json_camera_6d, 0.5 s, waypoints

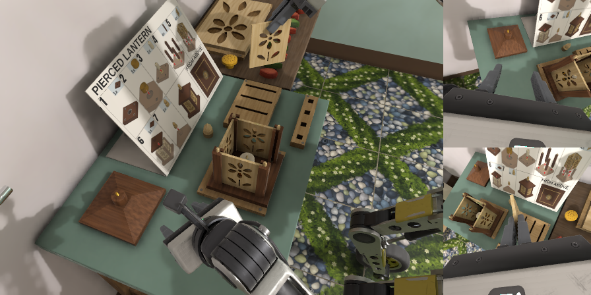R 118 -289 773, -63 59 50, -26 -77 58, 5. L -69 128 576, -46 -1 89, 75 -54 38, 58. Base. Camera 746, -2 -60 -80
{"right": {"position": [0.118, -0.289, 0.773], "rotation": [-0.729, -0.233, -0.643, -0.261, -0.774, 0.577], "gripper": 0.005}, "left": {"position": [-0.069, 0.128, 0.576], "rotation": [-0.473, -0.844, -0.254, 0.753, -0.537, 0.380], "gripper": 0.058}, "base": [0.000, 0.000, 0.000]}

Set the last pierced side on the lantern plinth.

{"right": {"position": [0.112, -0.165, 0.679], "rotation": [-0.497, 0.058, -0.866, -0.759, -0.512, 0.401], "gripper": 0.000}, "left": {"position": [-0.069, 0.128, 0.576], "rotation": [-0.473, -0.844, -0.254, 0.753, -0.537, 0.380], "gripper": 0.058}, "base": [0.000, 0.000, 0.000]}
